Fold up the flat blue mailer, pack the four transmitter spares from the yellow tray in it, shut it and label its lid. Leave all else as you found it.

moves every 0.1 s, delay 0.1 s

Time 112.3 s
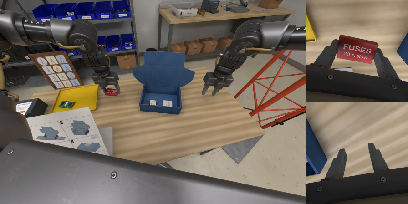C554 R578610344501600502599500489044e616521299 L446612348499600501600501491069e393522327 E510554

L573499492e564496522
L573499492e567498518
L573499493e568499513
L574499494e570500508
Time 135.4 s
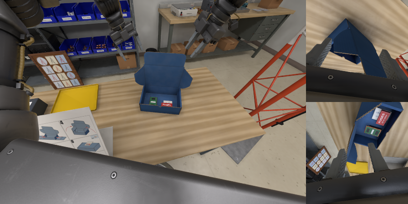C554 R541560363464592512526523406044e598504300 L475575384535594495583472548096e419510331 E510554

R488501509484529503500e473499509
R486514507490519502500e483508511
R485529505495509501497e495518512
R485539504
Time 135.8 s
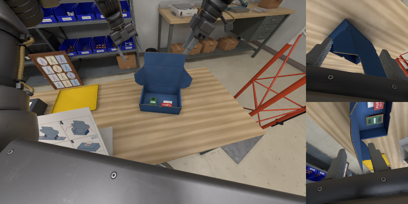C554 R536561366463593507489503401044e588503303 L475575384534594496583472548096e419510331 E510554

R486537503
R490525501501499500497
R495510500
R499500500501500500497
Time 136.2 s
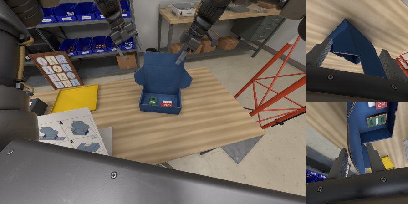C554 R531575367463593506488502401038e588511307 L475575384534594495583472548096e419510331 E510554

hold
R501500500500500500497
hold
R500500500500500500497
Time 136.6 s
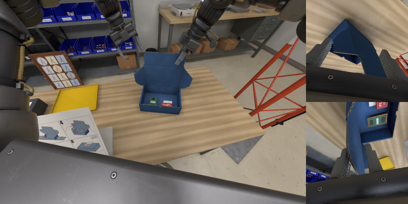C554 R530575368463593507488503401032e588512308 L475575384534594496583472548096e419510331 E510554

hold
R500499499500500500497
hold
R500500500500500500497
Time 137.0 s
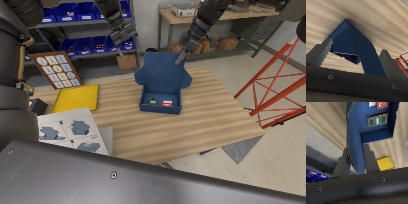C554 R531575368463593507488503401026e589512308 L475575384534594495583472548096e419510331 E510554

hold
R500500500500500500497
hold
R500500499500500500497
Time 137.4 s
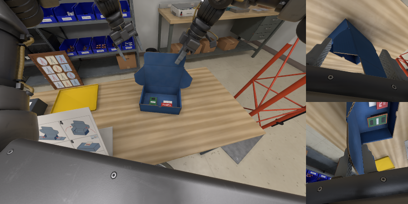C554 R530575368463593507488502401020e588512308 L475575384534594495583472548096e419510331 E510554

hold
R500500500500500500497
hold
R500500500500500500497
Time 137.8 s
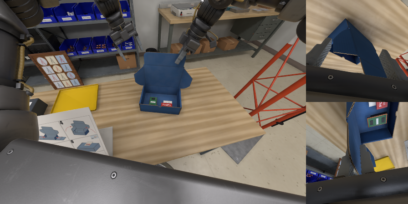C554 R530575368463593507488502401014e589512308 L475575384534594495583472548096e419510331 E510554

hold
R500499500500500500497
hold
R500500500500500500497
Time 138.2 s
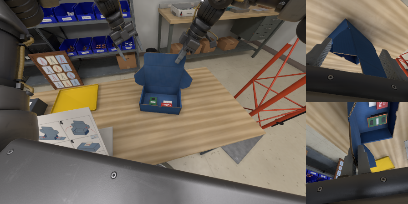C554 R530575368463593507488502401005e588512308 L475575384534594495583472548096e419510331 E510554

R500500499
hold
R500501499502500500500
R500502499513500498500
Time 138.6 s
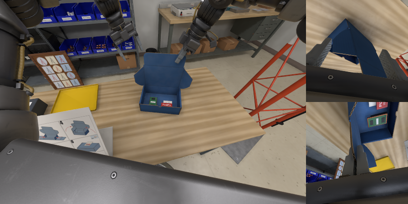C554 R531575368463593507488503401002e589511308 L475575384534594495583472548096e419510331 E510554

R500502499527500496508
R500504499536500496500
R501505500538500496500e536505486
R500506502538500496500
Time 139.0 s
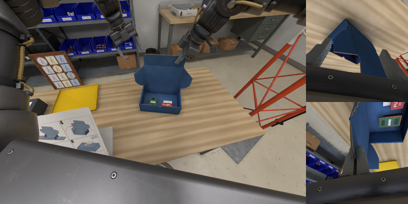C554 R530575367466588532489530405002e600513304 L475575384534594496583472547096e419510332 E510554

R500508504538500496500
R500509505538500496500
R500510505537500496500
R500510505532500497500e506533510
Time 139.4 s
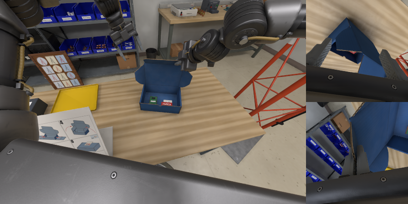C554 R531577368471564571492572431003e609517302 L475575384534594496583472548096e419510331 E510554

R500509506527500497500
R499508506524500498500
R499508505519500498500
R502507505514501499500
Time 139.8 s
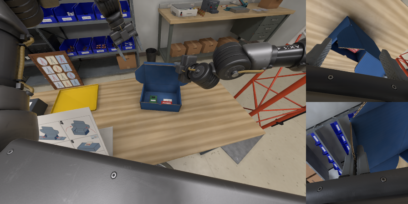C554 R530580369472534590496593464003e613531305 L475575384534594496583472548096e419510331 E510554

R500506504510500499500e510540499
R502506504509501499500e504537500
R501506504509500499500e496533503
R503506505509501499500e489529507
